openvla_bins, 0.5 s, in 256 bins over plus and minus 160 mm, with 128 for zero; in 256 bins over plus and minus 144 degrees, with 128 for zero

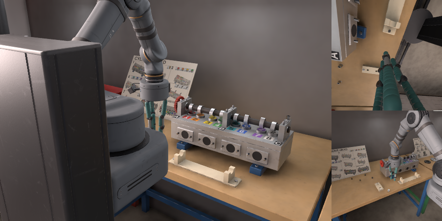R -39 84 1080, 1 94 34, 35 31 -88, 24. Base. Camera 1359, 0 -94 -34

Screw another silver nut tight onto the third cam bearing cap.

75 159 147 128 115 123 48 128 128 128
